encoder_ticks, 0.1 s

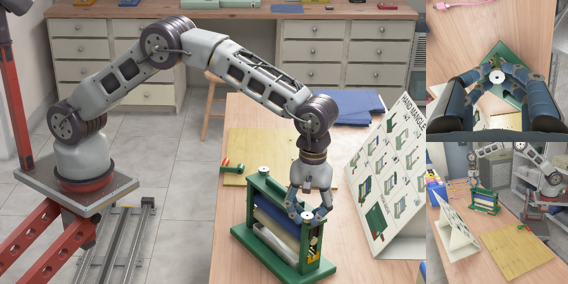R joints 82 45 67 0 68 165, 383 -685 199, 0 0 -100, -40 92 0, 17, tips 19 -17 147, 18 16 147, -18 16 147, -18 -16 147. Torso joints 404. Base. Camera -551 -1165 947, 68 55 -47, 63 -78 -1
2978,2563,2808,2048,2824,3922,17,19,-17,147,18,16,147,-18,16,147,-18,-16,147,404,0,0,2048

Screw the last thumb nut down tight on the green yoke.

2978,2563,2808,2048,2824,3922,20,19,-18,147,18,18,146,-18,17,147,-18,-18,147,404,0,0,2048
